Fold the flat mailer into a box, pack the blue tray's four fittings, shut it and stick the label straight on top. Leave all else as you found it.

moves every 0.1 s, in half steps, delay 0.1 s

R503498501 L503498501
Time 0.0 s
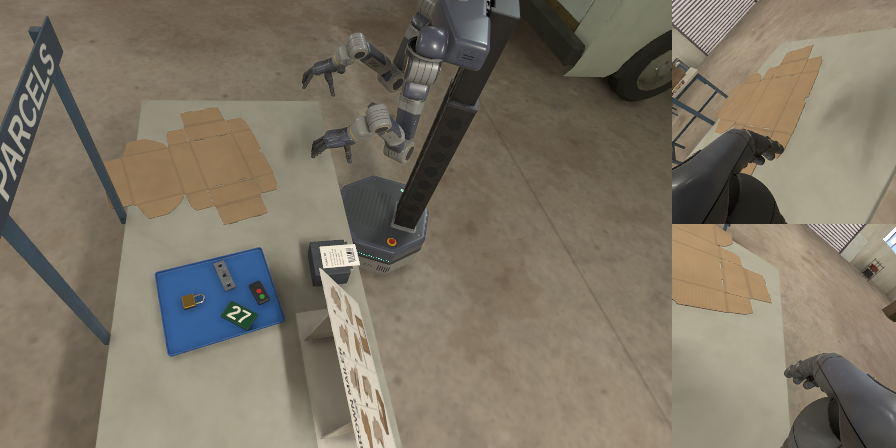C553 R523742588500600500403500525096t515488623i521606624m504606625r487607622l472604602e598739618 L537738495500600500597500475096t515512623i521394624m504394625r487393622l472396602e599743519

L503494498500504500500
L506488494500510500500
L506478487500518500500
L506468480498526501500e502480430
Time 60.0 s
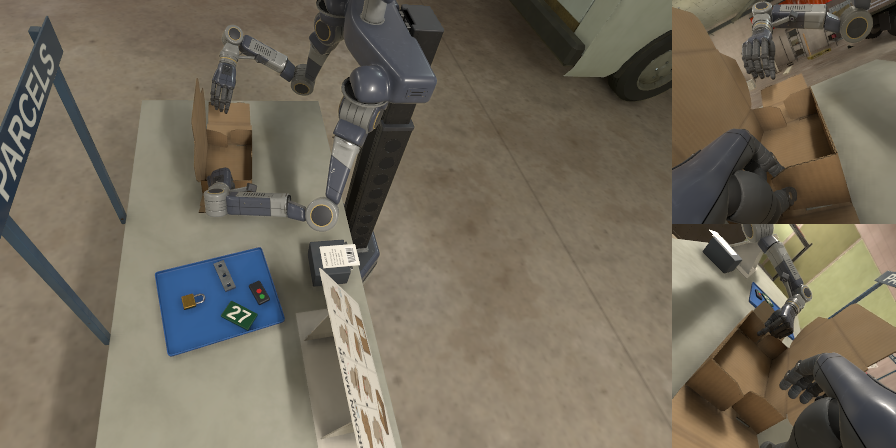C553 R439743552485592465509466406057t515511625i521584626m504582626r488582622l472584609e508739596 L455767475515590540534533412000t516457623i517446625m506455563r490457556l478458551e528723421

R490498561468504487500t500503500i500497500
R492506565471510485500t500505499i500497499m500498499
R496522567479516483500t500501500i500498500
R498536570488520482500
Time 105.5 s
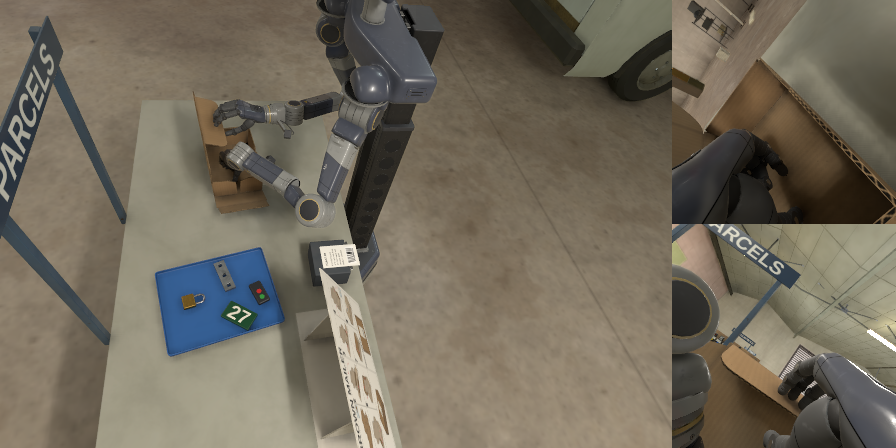C553 R447727502422556474447417482042t515522624i521577625m504580625r487574622l473574609e556739572 L453774496482598497524502403024t514479624i515425625m506456574r490460566l479461559e522720420

R509474506508502476500i500492500m500495500e510492465 Lt502514500
R507462503508502476500i500492500m500495501e470512479
R506456501508498476500m500496501e447520477 Lt503508500
R506454501508498476500e462506446 Lt503504501
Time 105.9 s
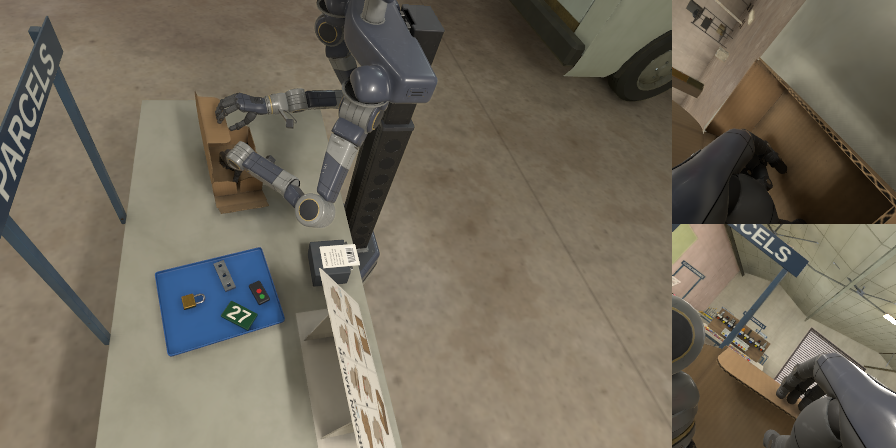C553 R449722503430568477435427479036t515522624i521572626m504574625r487572621l473574609e557738566 L453774496482598497523502403036t514490624i515422626m506456574r490460566l479461559e522720420

R508446502509498477500e488484408 Lt503502501
R513436501509498480500e500466383 Lt503500501
R519434504506500484500i500501500e506454389 Lt503498501i499497500
R523442509505500485500t500499500i500504500m500501500r500501500l500502500e512450409 Lt503497500
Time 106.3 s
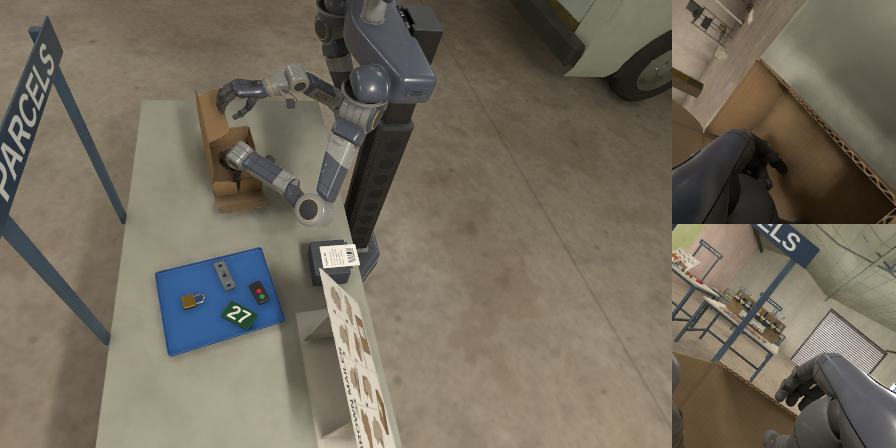C553 R452710503444581481424441474033t515522624i521568625m504572625r487572621l473574609e552735548 L453774496483598497523501403036t514490625i515422626m506456574r490460566l479461559e522720420

R513454508504500488500t500490500i500513500m500510500r500509500l500510500 Lt503496500i499499499
R494464502504500488500i500513500m500511500r500510500l500509500 Lt504496500
R469468496504500488500t500491500 Lt504494500
R446470494501500487500l500504500 Lt504493500i500501500
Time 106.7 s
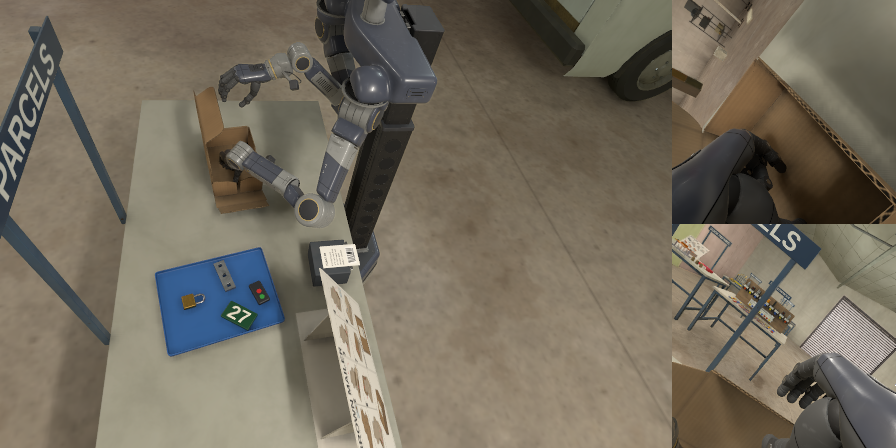C553 R455700504452586484418450472048t515515624i521578626m504579626r487579621l473581609e553724529 L453774495483598496523500403036t514489625i515421625m506456574r490460566l479461559e522719420

R427480495500500488500 Lt504492500i500502501
R413492499497500492500e424456445 Lt504491500i500503501
R408504502496500493500e420470461 Lt504490500
R410508501494500494500e425474472 Lt505489499i501504500
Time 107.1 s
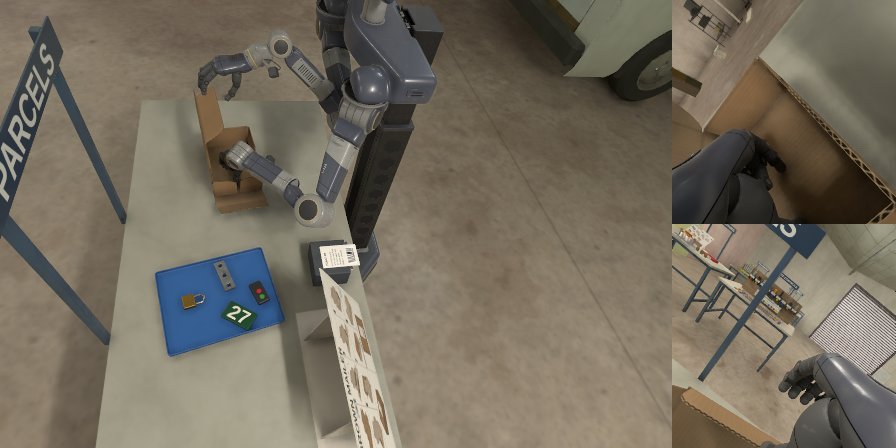C553 R441695503460590484414457472056t515511624i521582626m504582626r487582621l473585609e540711512 L453774495483598496523500403035t514488625i514420625m506456574r490460566l479461559e522719420

R426506500495500496500e439478483 Lt505488499i501505500
R445506500496500498500 Lt505487499
R469504501 Lt504488499i500506500
R489502502 Lt503488499
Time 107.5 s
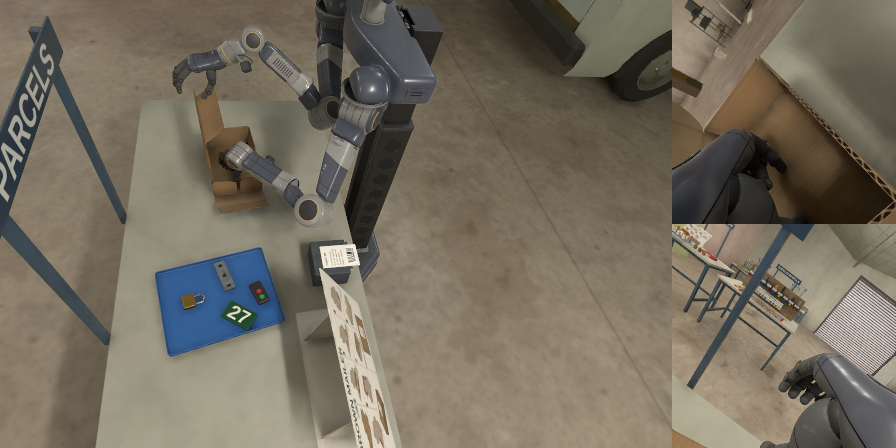C553 R425697503464591482413460473056t515511624i521582626m504583626r487582621l473585609e526705508 L453774495483598497523501403032t515486624i515421626m506456574r490460566l479461559e522719420

Li500506499
Li501507499
hold
R513502508499500503500
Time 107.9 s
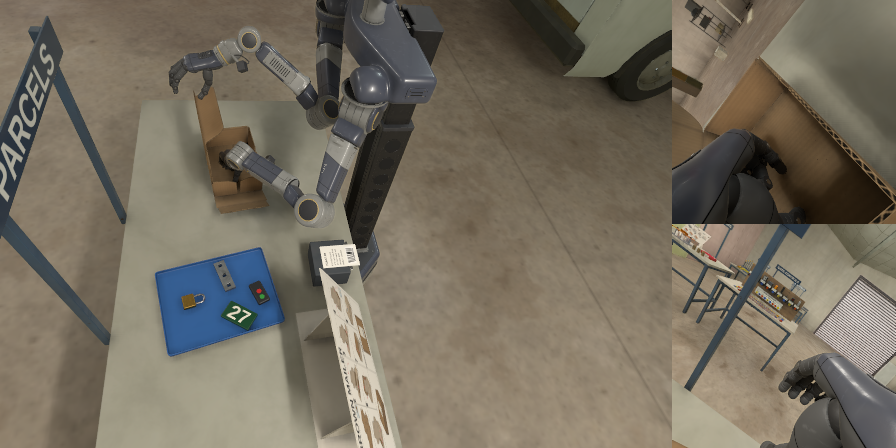C553 R423697503463591481413459473056t515511624i521582626m504583626r487582621l473585609e525705508 L453774495483598496524501403024t517479624i515423625m506456574r490460566l479461559e522719420

R530502521499500510500 Lt501498501
R550502537497502521500
R568502549496502531500 Lt500500501
R571510554496502531500e577598600 Lt500501501
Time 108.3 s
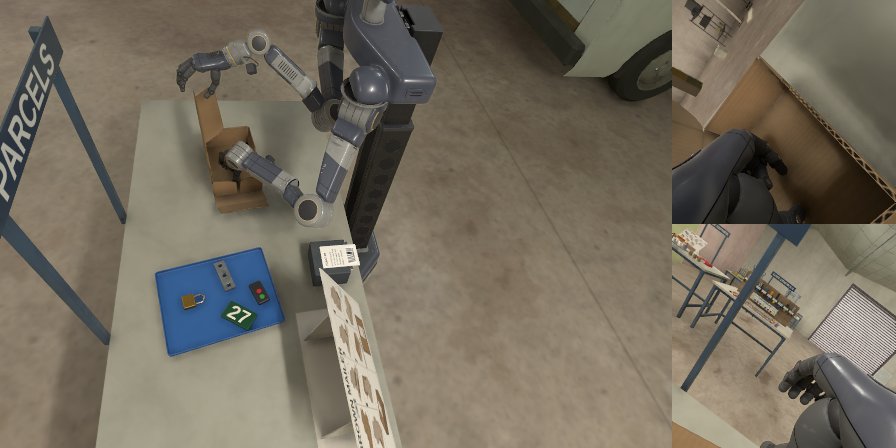C553 R429697507456588481416452474056t515511624i521582625m504583626r487582621l473585609e532712512 L453774495483598496524500403021t517477624i515425625m506456574r490460566l479461559e522719420

R562518555497500528500 Lt500502501i500502500
R550522551495500525500 Lt500504501
R533520543495500518500 Li500501500
R520522535496500512500 Lt499505501i500500501
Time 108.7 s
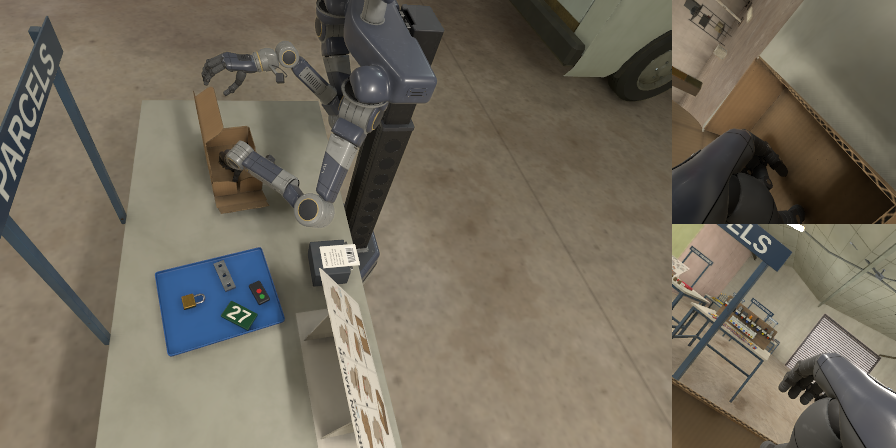C553 R443700518437575478429434476056t515511624i521582625m504583626r487582621l473585609e548732538 L453774495483598496524500403021t516477624i515427625m506456574r490460566l479461559e522719420

R514522529497500509500 Lt499506501i500499501
R514520529497500509500 Lt499507501i500498501
R512524533495500508500e559484547 Lt499507501i500496500
R502538551497500502500e552482533 Lt499508501
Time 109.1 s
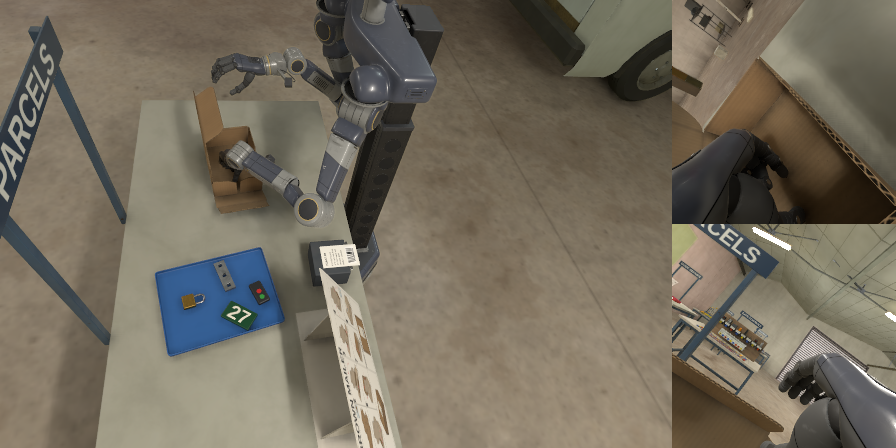C553 R446703525431568476436426478056t515511624i521582625m504583626r487582621l473585609e556737558 L453774496483598496524500403022t516479624i515428625m506456574r490460566l479461559e522719420

R487550573496502493500e533486517 Li500495500
R471554583494502483500e487510513 Lt499510501i500495501
R457552580491500475500e441530512 Li500495501
R450546570489496472500 Lt499511501i500495501
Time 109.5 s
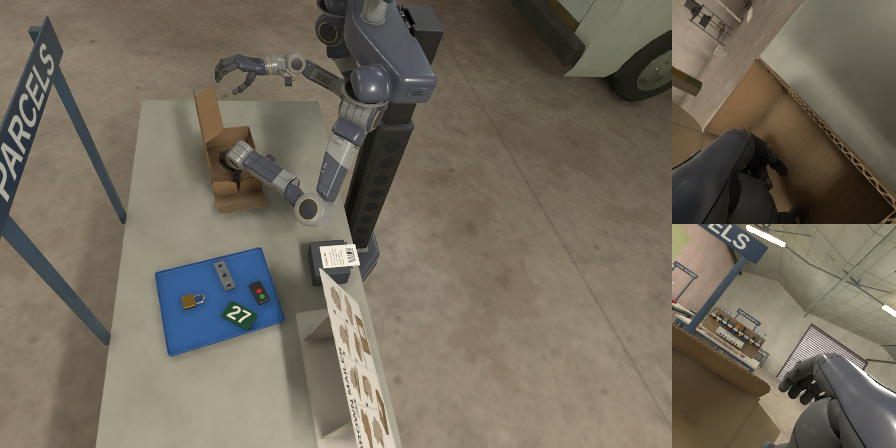C553 R444713538433569473433428482056t515511624i521582625m504583626r487582621l473585609e561735564 L453774496483598496524500403023t515479624i515426625m506456574r490460566l479461559e522719420

R452542558488494470500 Lt499512501i500494501
R455538541483494470500 Li500493501
R456534528481492471500 Lt499513501
R456532524480490473500 Li500493500
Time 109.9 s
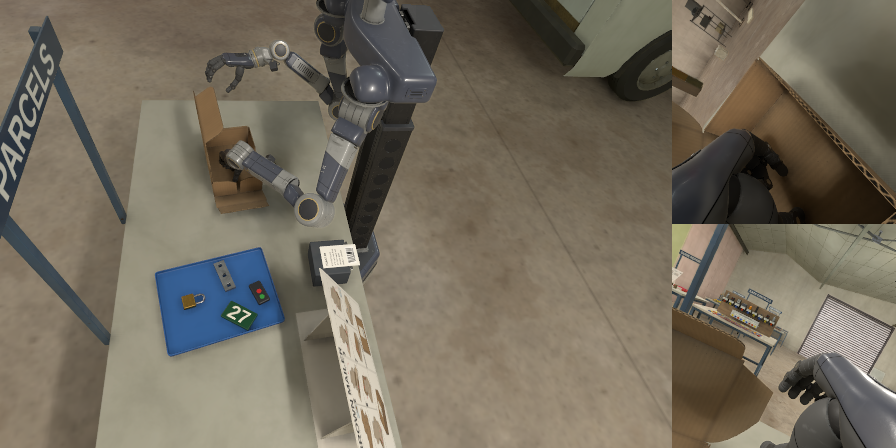C553 R435722550450578462420442486056t515511624i521582625m504583626r487582621l473585609e542743568 L453774496483598496524501403023t515480624i515426625m506456574r490460566l479461559e522719420

R455532522479492471500 Lt498514501i500493500
R455532519479492471500 Li500493500
R457532518480490473500 Lt499514500
R455530515480490473500 Li500498500
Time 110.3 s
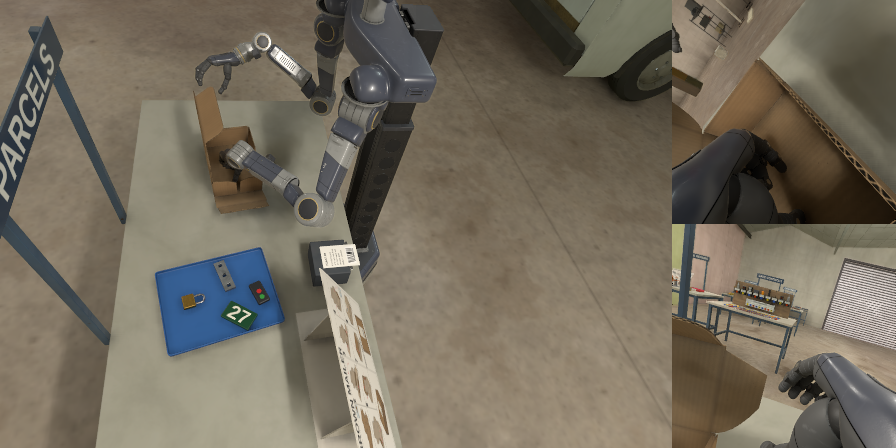C553 R426729555471579447410459488056t515511624i521582625m504583626r487582621l473585609e526744576 L453774496483598496524500403028t515481624i515420625m506456574r490460566l479461559e522719420

R451528508480492473500 Lt499514500i500499500
R447522496480492473500 Li500500501
R445516485480492473500 Lt500509501i499501501
R441514479480492473500 Li500502501
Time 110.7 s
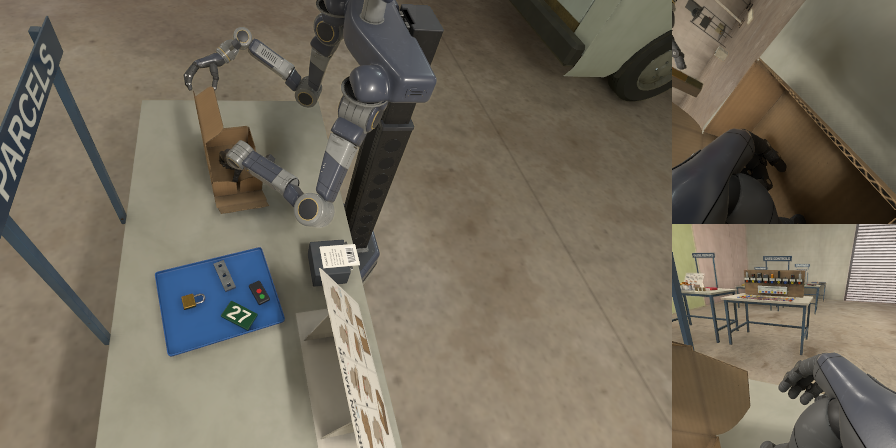C553 R416735556492574433404476486056t515511624i521582625m504583626r487582621l473585609e511742584 L453774496483598497524501403033t514486624i515420625m506456574r490460566l479461559e522720420

R440512474480492473500 Lt502504501i500502500
R449510469482492476500 Lt502503500i500503499
R462510463484494479500 Lt502501500
R481506453490496488500 Lt503500500i500504499
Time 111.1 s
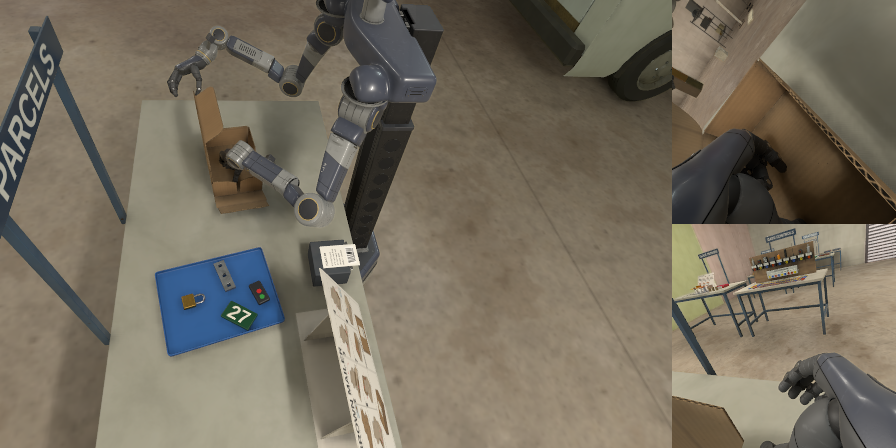C553 R404737551511562423402494481056t515511624i521582625m504583626r487582621l473585609e496736589 L453774496483598497524501403036t513489625i515420626m506456574r490460566l479461559e522720420

R498502446497498495500 Lt503499500i500504500
R507500452499500498500 Lt502498500i500505500
R510500467 Lt502497500
R523502488494500499500 Lt503496500i501506500
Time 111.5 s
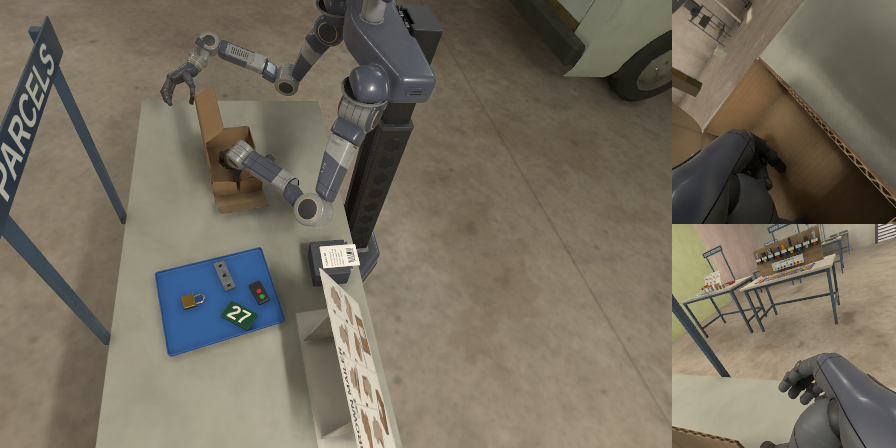C553 R403738541516557420402499479056t515511624i521582625m504583626r487582621l473585609e493735587 L453774496483598496524500403035t514488624i514421625m506456574r490460566l479461559e522719420

R538504507486498497500 Lt503495500
R548504512481498496500 Lt503494501i501506500
R553504504478496495500
R551504493478496495500 L501518494t503493500i501505500
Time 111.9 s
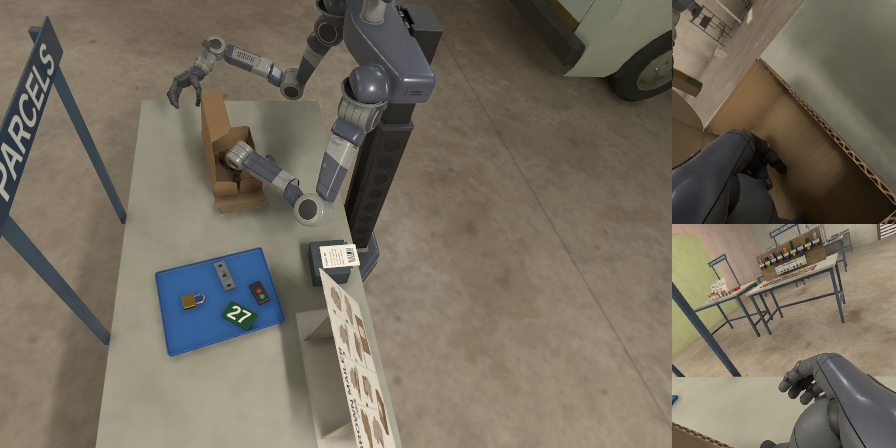C553 R410738540518550415402499479055t515512624i521582625m504583626r487582621l473585609e499738585 L453774496483598496524501403033t514487624i515423625m506456574r490460566l479461559e522719420

R548504483477496494500 Lt503492500
R543506474476494492500t501497501 Li501505500
R539506468474494493500t501499501i500497500m500497500r500498500l500497500 Lt503491500
R531506463477496494500t502503501i500498500m500499500 Lt503490500
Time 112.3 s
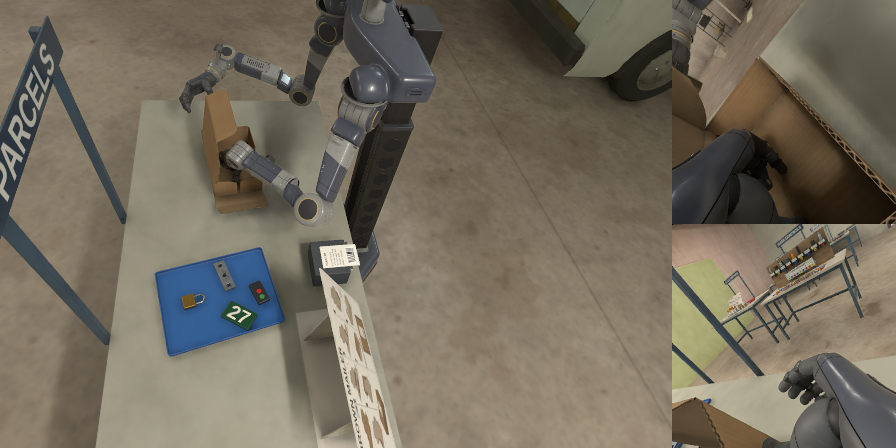C553 R420739537522533408403499476052t514515624i521582625m504583626r487582621l473585609e508742582 L453774496483598496524500403032t515487625i515423625m506456574r490460566l479461559e522719420

R525504462480496494500t502509499i500495499m500497499r500495500l500495500
R520502465488496496500t503519497i500490499m500495499 Lt503489499
R514502467493498497500t503521495i500488499m500492499r500494500l500494500 Lt503489499i500506500
R509502470497498499500t502524493i499485498m500490499l500496500 Lt503488499
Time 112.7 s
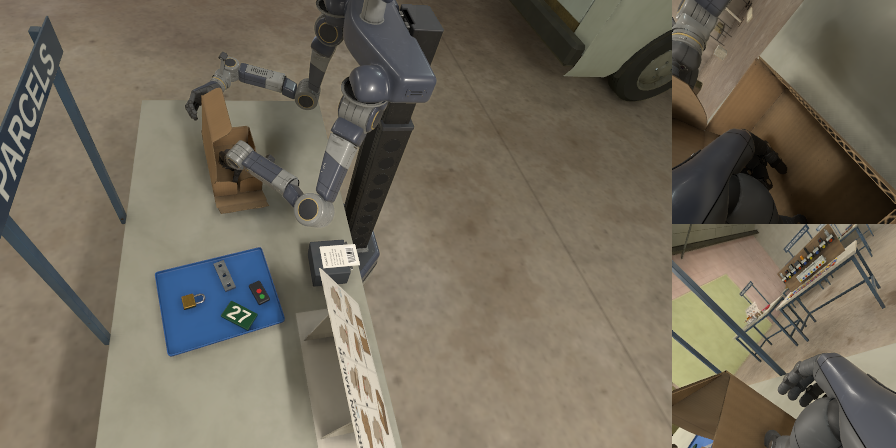C553 R426739530526519405404499473038t515525623i521577625m504579625r487578621l473580609e513743579 L453774495483598496524500403032t515486625i515423626m506456574r490460566l479461559e522719420

R506502472t501516495m500492499r500493500l500493500 Lt503488498
R504502473502498499500t501510497i500489498m500493499r500493500l500493500 Lt503487498i501507499
R503502475502496499500t501503500r500493500l500493500
R502500477t500499501i500494499 Lt503490499
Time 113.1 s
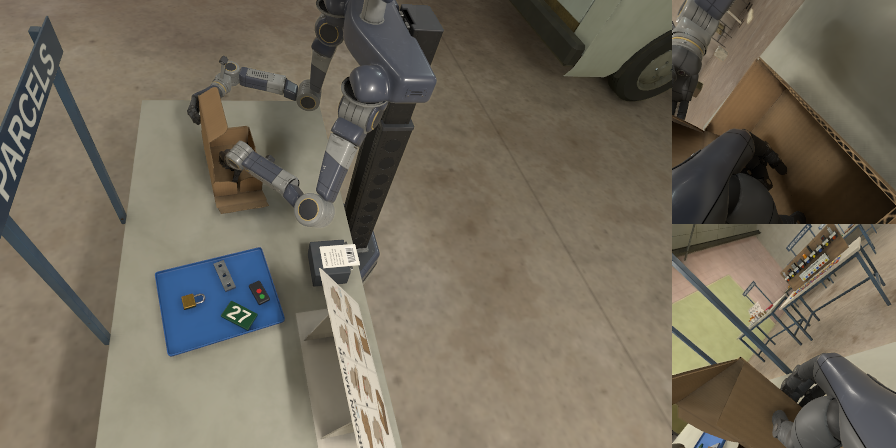C553 R427739525527517405404499472011t516543619i520568624m504570624r487571621l473573609e514743578 L453774496483598497523501403027t515482624i515424626m506456574r490460566l479461559e522719420

R504500476t500501501i500493499m500496500r500496500l500496500 Lt503492499
R502500477501498502500t501506498i500493498
R499502479t502511496i500492498m500496499 Lt502496500
R497502481500498500500t502517492i499490497m500495499 Lt502498501
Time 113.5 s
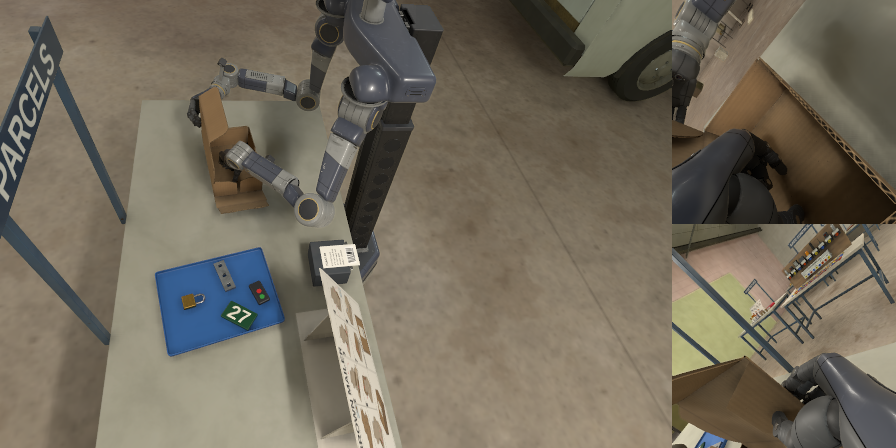C553 R427739522529517406404499471007t516542620i521563624m504565624r487566621l473568609e513743578 L453774496483598497523501403021t516477623i515424625m506456574r490460566l479461559e522720420

R496500483i499490497 Lt501501501
R499500484502496499500t502515492i499488496m500496498 Lt501502501
R499500484t503518491i500484495m500492497r500496500l500496500 Lt501503501i501503500
R498502487r500495500 Lt501504501i501501500
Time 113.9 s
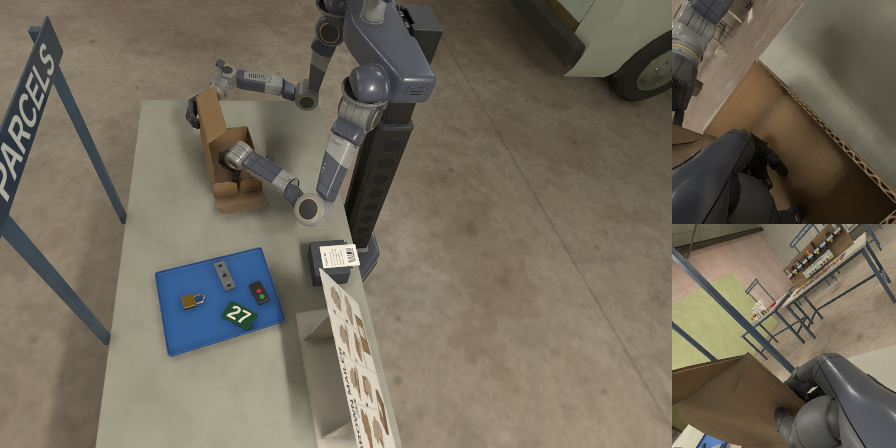C553 R426739520529517406405499470002t516547619i520563624m504564624r487565621l473567609e512743578 L453774495483598496524501403020t516477624i515427625m506456574r490460566l479461559e522719420

R500502488r501495499 Lt501504501i501500500
Rt503519491i499484495m500492498r501495498 Lt501505501i501498500
R503500491t503520490r501494498l500498499 Lt500505501i500497501
Ri499484494m500491497r500495498 Lt501506501
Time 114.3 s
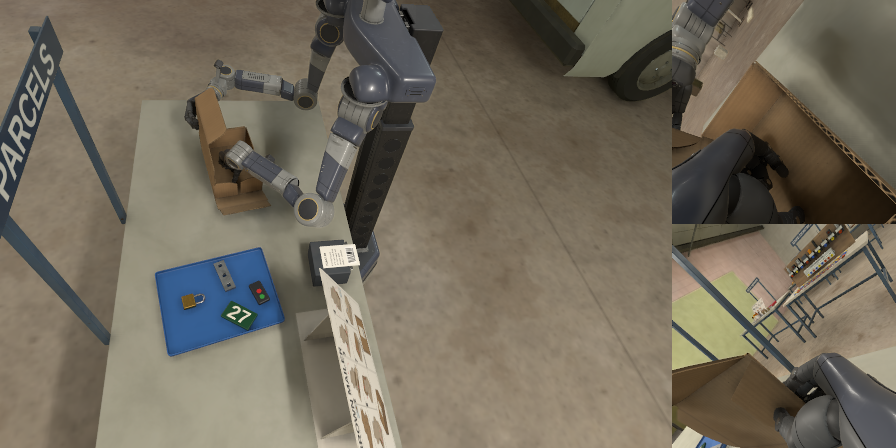C553 R425739519530517406405499470001t516546619i521562624m504563624r488564622l473564609e511743578 L453774496483598496524500403021t516479624i516428625m506456574r490460566l479461559e522719420

Lt501506501i500496501
Lt501506501i500495501
Rt503517492i500486496m501493498r501497499l500499500 Lt501507501i499493501
R503502491t501507497i500495499m500497499r500499500l500499500 Lt501508501
R503502491502496499500t500499500i500501500m500501500r500501500l500501500 Lt501509501i499490501
R505502492t500498500i499502500m500502500r500502500l500502500 L501510494t501520500i499480500
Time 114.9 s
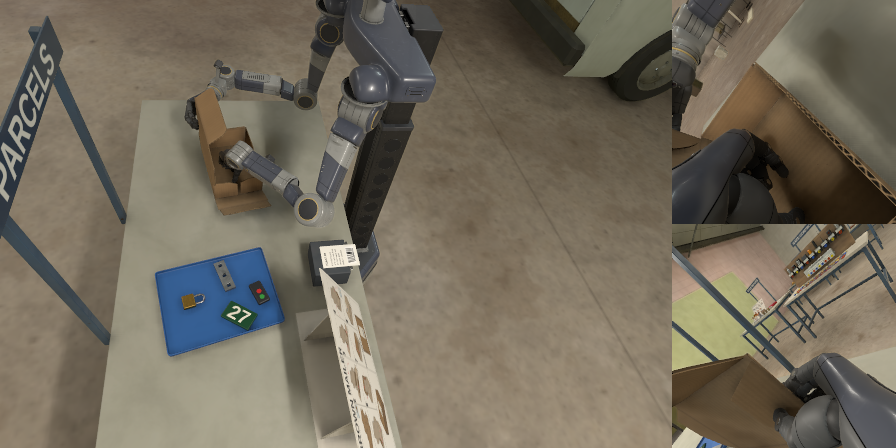C553 R425739519530517406405499469002t516545620i521562625m504563625r487564622l472564609e511743578 L453774496483598496524500403022t515480624i516428625m506456574r490460566l479461559e522719420

R505502497t500497500i500503500m500503500r500503500l500504500 L503500493t501526500i499473499
R503500508t500496500i500504500m500504500r500504500l500505500 L505482497t501526499i500473498
R500498519t499481503i500513500m500511500r500506500l500511500 L506460501
R499496532t499466503i500523500m500516500r500515500l500517500 L509438499t499497500i500503501
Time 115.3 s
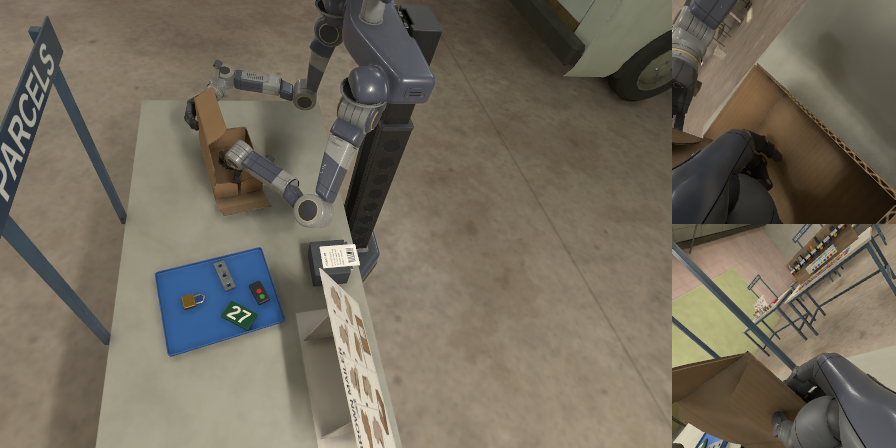C553 R425739519532517407405499468013t516540621i521567625m504568625r487568622l473569609e511743579 L453772495483599496524500403062t516505624i515401624m506456574r490460566l479461559e522719419

R496494541t499462502i500522500m500520500 L514426496t499490501i500510502
R496494548t500473500i500509500m500510500r500513500e489496517 L521424491t499489501i500511502e499470477
R494492554t500494500i500499500l500503500 L523432488e503470475
R500490562t500505500r500503500l500502500 L517446489
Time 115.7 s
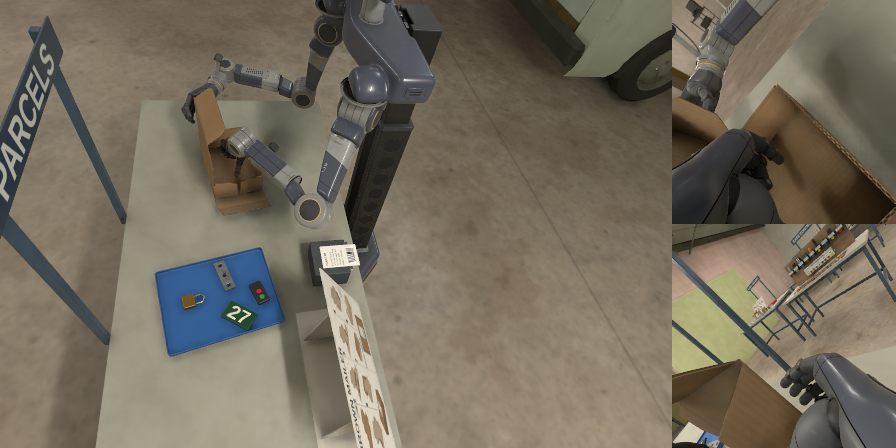C553 R424738529531517407405499468070t515502623i521588625m504586625r487583622l473585609e510742580 L456757493483598496524500403050t515498625i515409626m506456574r490460566l479461559e522714415

R504488569t500507501l500502500 L512462492
R504492547 L507480496
hold
R501500502
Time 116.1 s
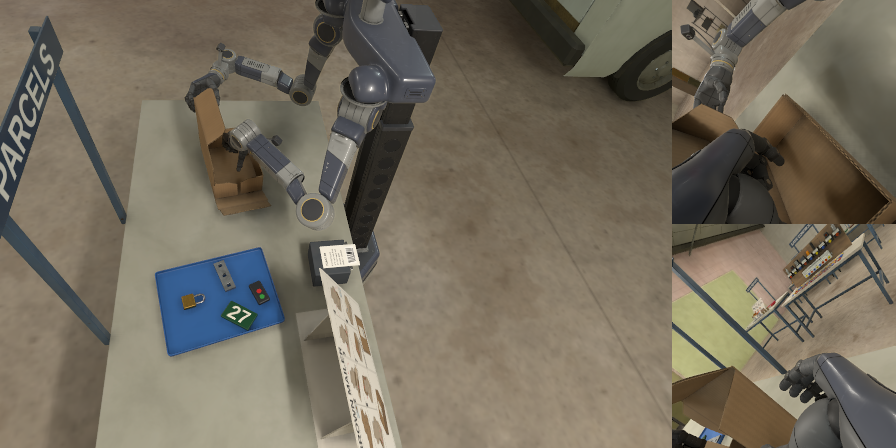C553 R424736540531517407405499468061t515509624i521585625m504585625r487585622l473587609e508742583 L458750492483598496524500403048t515496625i515410626m506456574r490460566l479461559e522711413

hold
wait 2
R504498499 L504500502
hold
R503498498
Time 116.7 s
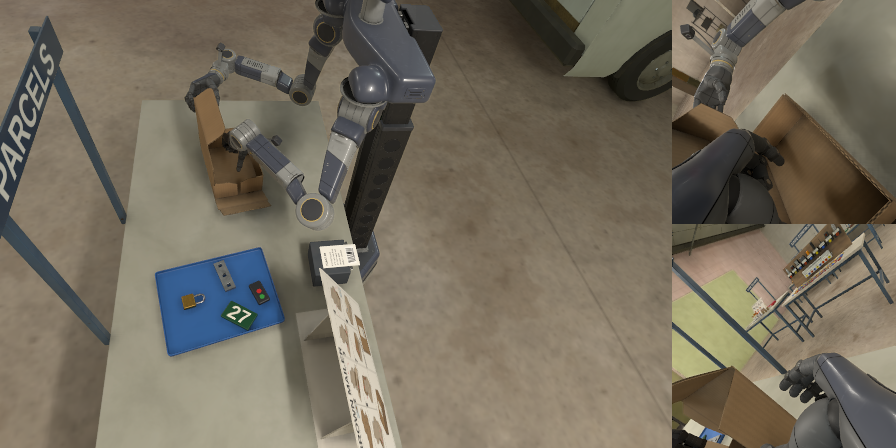C553 R424736540532518407405499468061t515509624i521585625m504585625r487585622l473587609e508742583 L458750492483599496524500403048t515496625i515410626m506456574r490460566l479461559e522711413

L503500501
hold
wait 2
Lt500503500i501496500m500500510r500501504l500500501
Lt500509500i503490500m499492530r499500521l501503511
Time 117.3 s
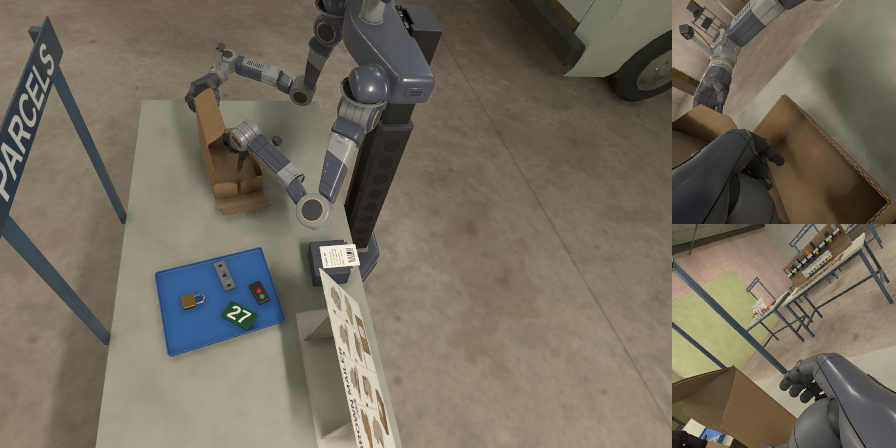C553 R425736539532518407405499468061t515509624i521585625m504585625r487585622l473587609e508742583 L458750492483599496524500403048t515496625i515410626m506456574r490460566l479461559e522711413

Lt500514499i505487499m498464547r497477548l499493536
Lt500513498i505491499m498441540r497448552l494462548
Li503493498m499446521r498435534l491435531
Lm500471505r500457510l493445510
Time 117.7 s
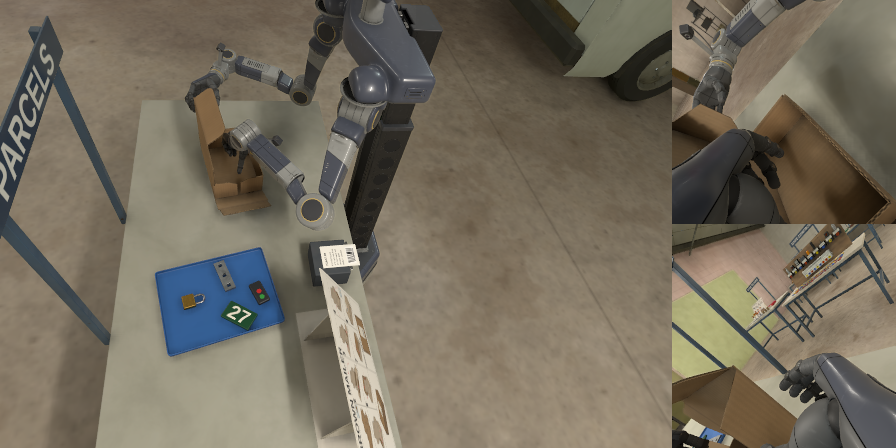C553 R425736539532518407405499468061t515509624i521585625m504585625r487585622l473587609e508742583 L458750492483599496524500403081t515509624i520398625m504427621r488442613l478455595e522711413

Lm500488500r501479498
Lr500492498l501489495
Lm500497499l501494497
R507498503502498503500t500505500i500495500m500495500r500495500l500494500 L505498492504498502500t500487502i500513502m500507500r500507499l501504502
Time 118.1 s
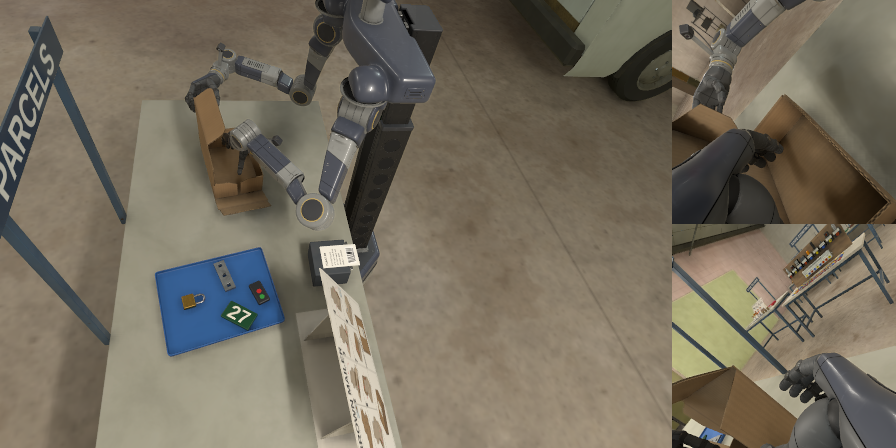C553 R425736539532518407405499468061t515509624i521585625m504585625r487585622l473587609e508742583 L458750492483599496524500403096t515512623i521394624m504395626r488396622l471400604e522711413

R518496510505496508500 L508494476509496503500t500482502i500517502m500512500r500511500
R534494516510492512500i500495500m500495500r500495500l500495500 L514492455518492502500t500484501i500516501m500512500r500511500
R549492521516486518500t500504500i500495500m500495500r500495500l500497500 L520490435527488504500t500489500i500511500m500511500r500512500l500507503
R560488526521482522500t500499500i501500500m500499500 L524488420532486505500t500489500i500511500m500511500r500512500l500507503
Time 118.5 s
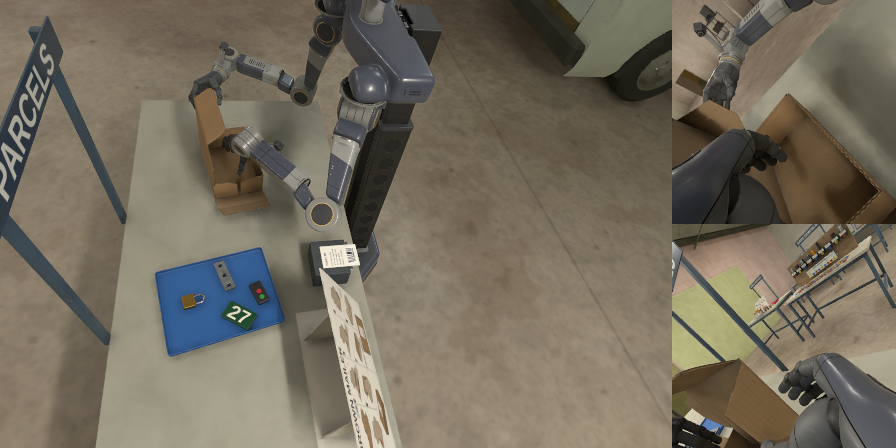C553 R428736541533523409406496465052t515513624i521580625m504580625r487580622l473581609e510742583 L459749487482598503527508404075t515497625i521410626m504405626r488404622l472403606e532713411

R563488528522482524500t500508499i500496500m500498500 L525488414532486505500t500493500i500505500m500512500r500512500l500511502e612524518
R562490526522480524500t500502500i500498500m500498500 L524488415535486506500t500495500i500504500m500511500r500505500e596522526
R560492523522480524500t500508499i500495500 L523488414535486506500t500497500i500503500m500505500r500505500l500505500
R551496512520480523500t500499500i500499500 L523490414535486506500t500498500i500502500m500500499r500504500l500504500
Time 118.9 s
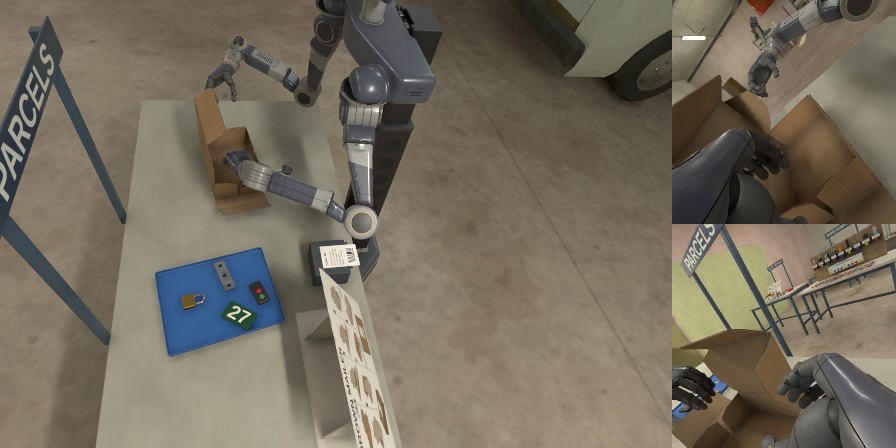C553 R441734547539544419413487451044t515518624i521576625m504578625r487577622l473579609e513743583 L464746470476594525536533413054t515487625i521418626m504418626r488417622l472415609e556719415

R539502494520480523500i500501500 L525490414532486505500t501487498i500508499m500502499
R528506477522480524500 L526494419531484504500t500499500i500501500m500501500e536512529
R520510465522480524500i500501500 L526504426528480499500t501490498i500507499m500506499e530508524
R517512463519482521500 L525512439522480493500t499505500i500497500m500501500e526506521
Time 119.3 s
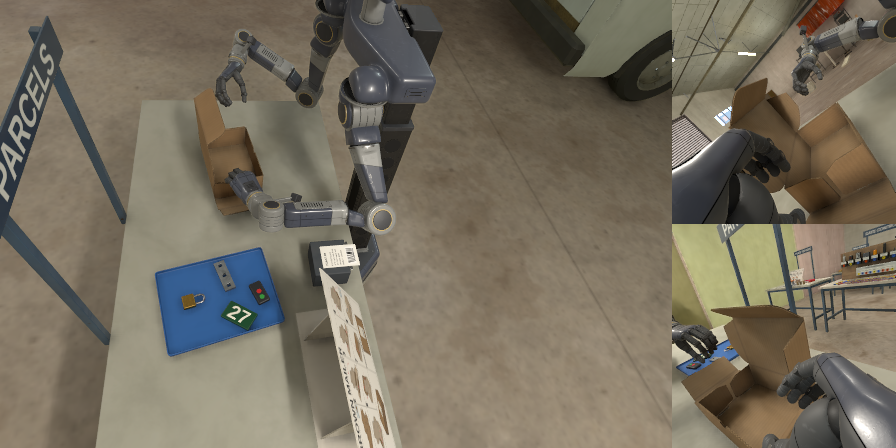C553 R450735547540563434424482437043t515518624i521576625m504576625r487577622l473579609e515743583 L469744452468583545543555428042t516479624i521424625m504421625r488421622l472419609e568724423

R513510468516486518500 L522518457515482490500t500504500e522504519
R510508475514490515500 L519518471510484489500m500498501e526488500
R511508476513490516500 L519520474508482490500e543430448
R513510468515486519500 L523528466508478487500e548384419
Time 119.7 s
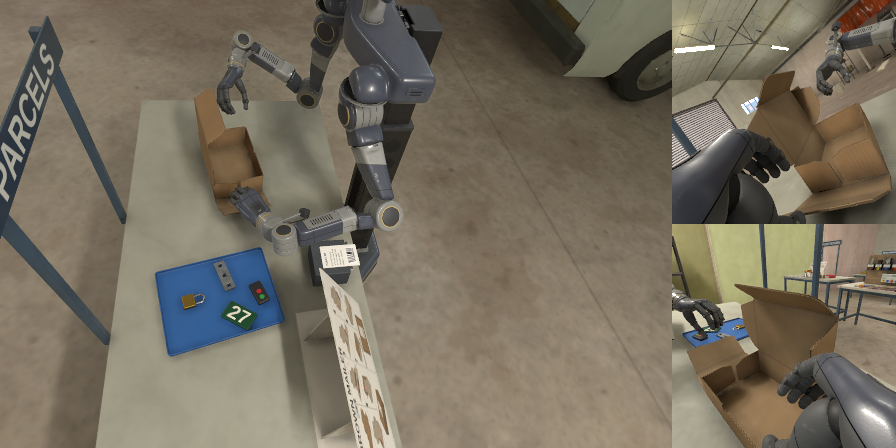C553 R453738540537577448434482427044t515517624i521576625m504576625r487577622l473579609e515743582 L473747441466579551556561443047t515484624i521422625m504422625r488421622l472419609e573724426

R514512460519482521500 L528540455510474482500e533390433
R518514458521482522500 L524548463509476485500e516438466
R518514458522482524500 L514552481507482488500e502482489
R517516460521482525500 L504554499e492512503
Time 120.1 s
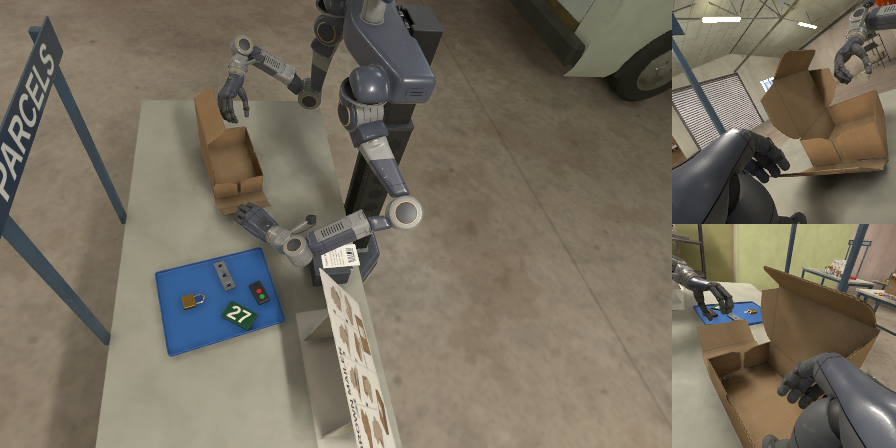C553 R455741533530588463447484417044t515517624i521576625m504576625r487577622l473579609e515743581 L478755433466579550571557458048t515484624i521421625m504421625r488421622l472419609e581704413

R515518461521482525500 L499556510502498499500e485528510
R507528460521482525500 L498548511e485528510
R498542461522482524500 L498534508
R488560463521482522500 L500516507
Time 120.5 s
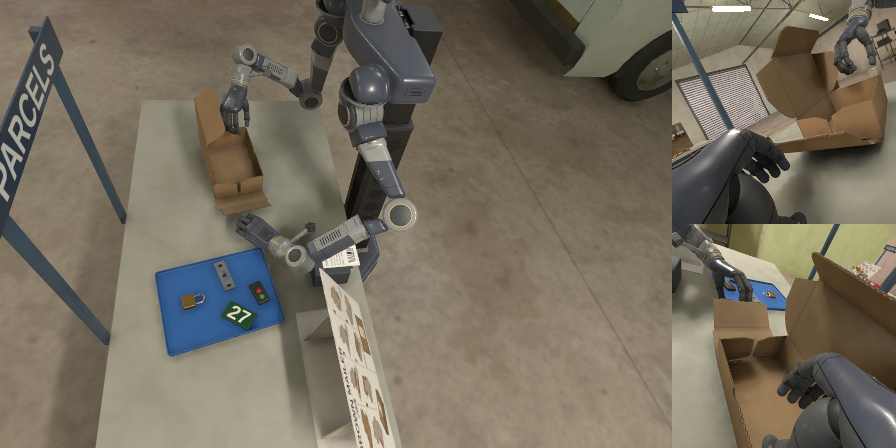C553 R457746524517597482461490408044t515517624i521576625m504576625r487577622l473579609e515743580 L478767433466579551574556463048t515484624i521421625m504421625r488421622l472419609e578708415

R479574468519484521500
R480578477515486519500
R487574484509490513500 L501498502
R493564493504496507500
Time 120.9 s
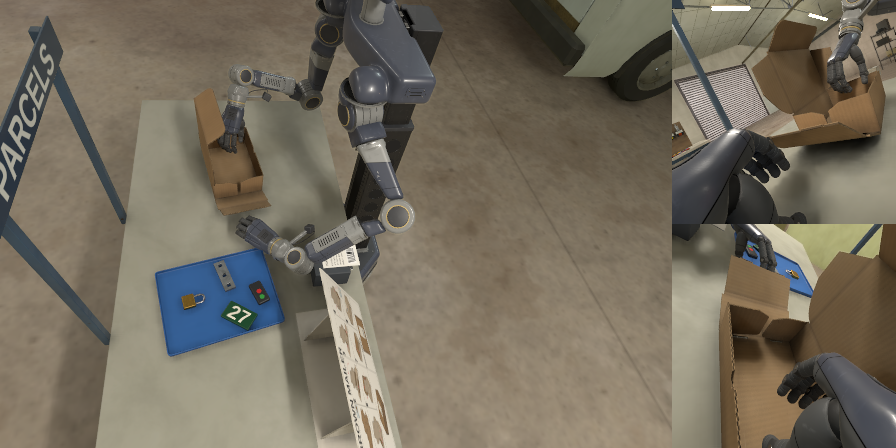C553 R453762517503600498474499403044t515517624i521576625m504576625r487577622l473579609e514743580 L478770434466579550574556462048t515484624i521421625m504421625r488421622l472419609e578710415

R499552498
R501538502
R501526502
R501518502
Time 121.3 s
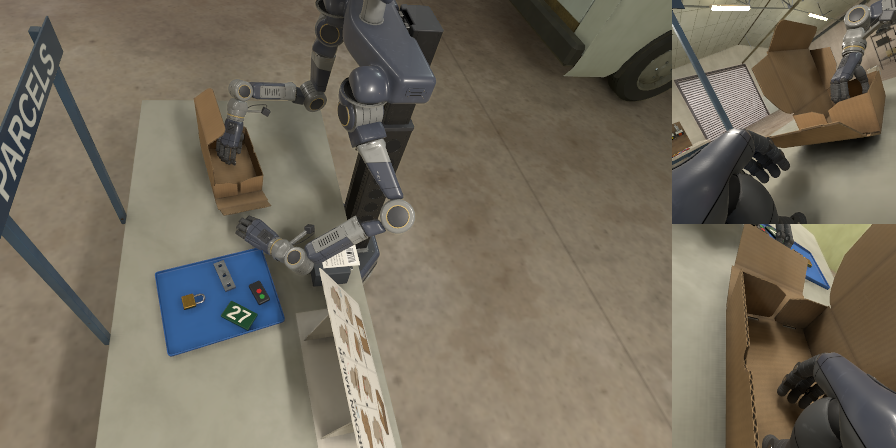C553 R452774516501600500476501403044t515517624i521576625m504576625r487577622l473579609e518744579 L478770434466579550574556462048t515484624i521421625m504421625r488421622l472419609e578710415

R502514503
hold
Rt500500501m500501501
Ri500502501
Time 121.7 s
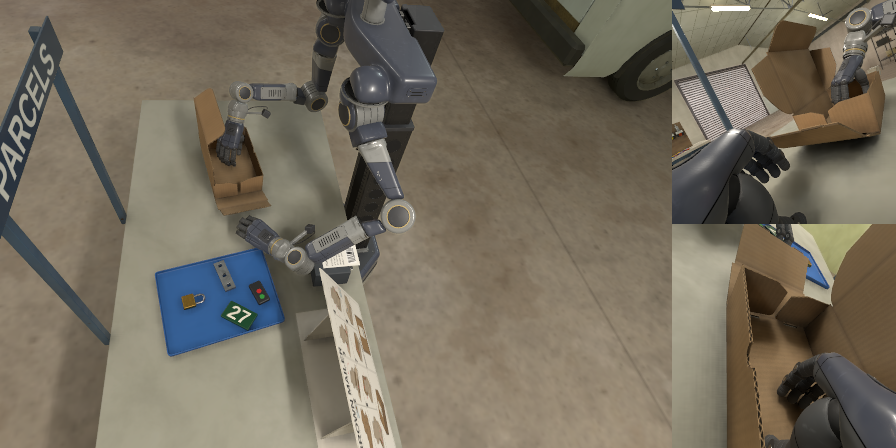C553 R452774516500600500476500403043t515517624i521575625m504576625r487577622l473579609e518744579 L478770434466579550574556462048t515484624i521421625m504421625r488421622l472419609e577710415

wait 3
L498498501
hold
Ri500503500m500502500 L498498501
hold
L499498503
Rt500499500
Ri499503500 L496492512
